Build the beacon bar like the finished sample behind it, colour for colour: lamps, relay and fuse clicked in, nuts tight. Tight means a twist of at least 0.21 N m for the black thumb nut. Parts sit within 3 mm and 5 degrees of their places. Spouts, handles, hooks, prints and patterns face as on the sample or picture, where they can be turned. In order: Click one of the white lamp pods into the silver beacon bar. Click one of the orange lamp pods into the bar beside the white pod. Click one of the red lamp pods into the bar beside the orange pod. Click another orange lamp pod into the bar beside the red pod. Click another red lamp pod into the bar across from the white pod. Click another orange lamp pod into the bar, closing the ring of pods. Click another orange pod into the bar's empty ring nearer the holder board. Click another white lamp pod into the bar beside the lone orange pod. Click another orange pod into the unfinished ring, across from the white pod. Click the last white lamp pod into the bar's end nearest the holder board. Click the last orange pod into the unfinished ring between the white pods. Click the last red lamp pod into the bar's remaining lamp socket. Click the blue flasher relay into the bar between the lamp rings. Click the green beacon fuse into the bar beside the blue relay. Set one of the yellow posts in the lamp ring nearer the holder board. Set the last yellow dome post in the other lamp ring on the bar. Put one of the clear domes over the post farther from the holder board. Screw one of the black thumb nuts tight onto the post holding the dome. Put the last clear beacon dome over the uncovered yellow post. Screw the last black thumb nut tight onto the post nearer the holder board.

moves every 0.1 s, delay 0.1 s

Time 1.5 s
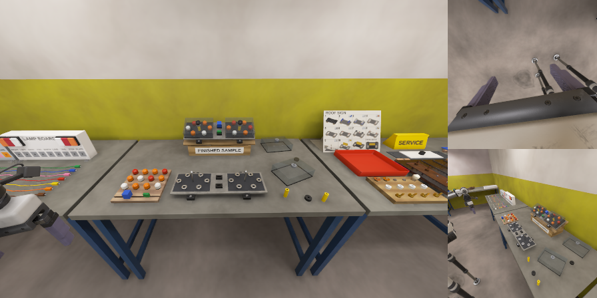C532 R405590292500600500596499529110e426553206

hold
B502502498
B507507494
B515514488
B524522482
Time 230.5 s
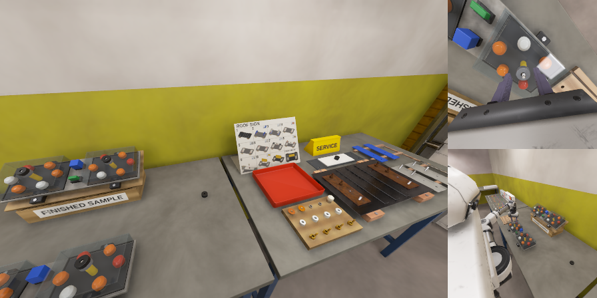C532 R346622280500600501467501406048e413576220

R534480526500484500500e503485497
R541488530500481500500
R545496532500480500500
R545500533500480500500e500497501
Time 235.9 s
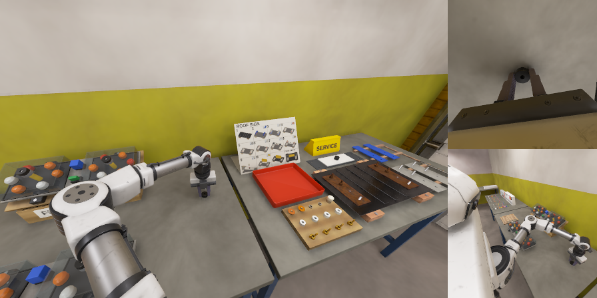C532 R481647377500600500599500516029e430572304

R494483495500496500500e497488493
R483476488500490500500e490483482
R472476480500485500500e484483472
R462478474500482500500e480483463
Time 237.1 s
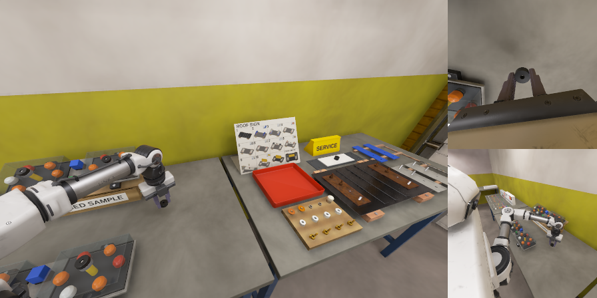C532 R442629349500600500570500571029e415557266

R455493468499481500500e493508458
R455492468499481500500e498499461
R455492468500481500500e501495463
R456493468500481500500e502497464
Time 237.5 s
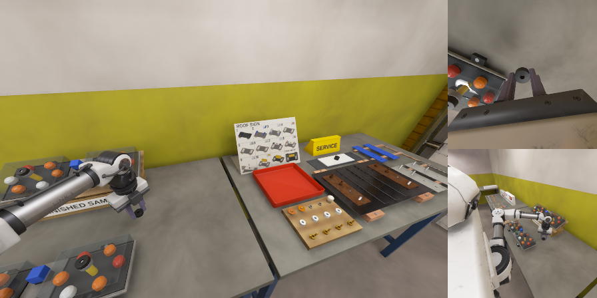C532 R424626337500600500549500587029e412560249

R455493468500480500500e504496467
R455492468500481500500e505496470
R455492468500481501500e505497473
R456493468500481500500e505497476
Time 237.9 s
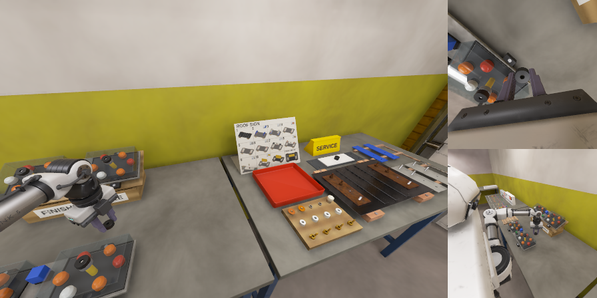C532 R406623324500600500524499597029e414558235

R456493468499481500500
R456493468499480500500
R455492468500480501500
R455493468500481501500e505498486
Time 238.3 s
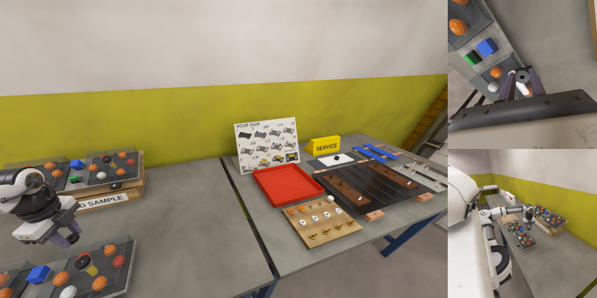C532 R388620311501600500497500600029e416558226

R455492469500481500500e504498490
R456493469500481500500e503498493
R456493468500481500500e501500496
R456494467500481501500e500501498
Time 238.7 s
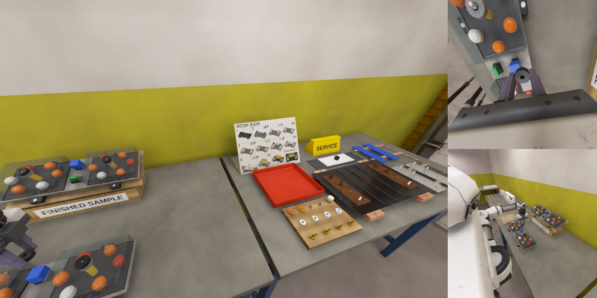C532 R370617298501600500470500595029e417557221

R456494468500481501500e499502501
R457496469500481501500e496504505
R460497472499482500500e496505508
R468500478499486500500e496505509
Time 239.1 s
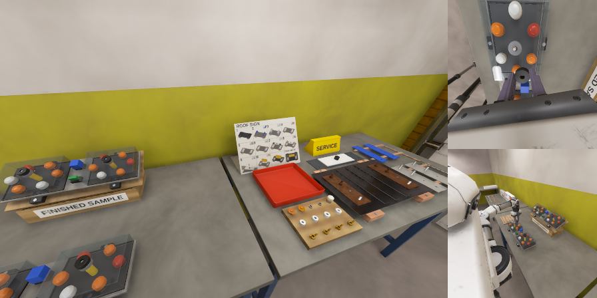C532 R352615285500600500446500584029e417558221

R478503485500491501500
R489503492500496501500
hold
hold
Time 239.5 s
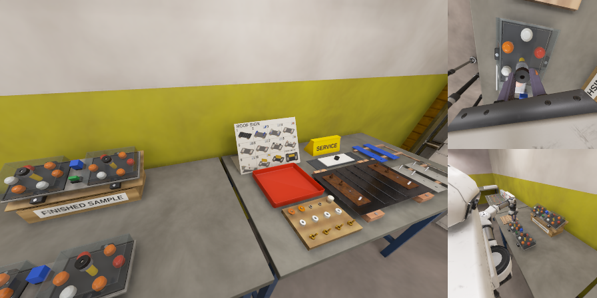C532 R344616280500600500437500578029e415560224

hold
R500505500
R500511499
R500512499
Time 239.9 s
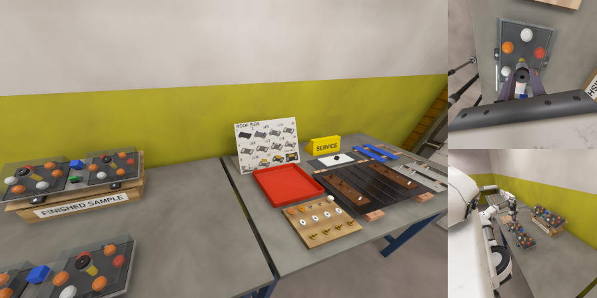C532 R344617280500600500437500578029e415561224

R500509500
R501507500
R501506500
R500505500
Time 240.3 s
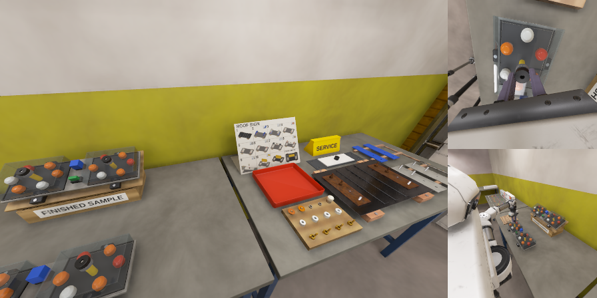C532 R345621280500600500437500578029e415563223

R500505500
hold
hold
R500501501500521500500
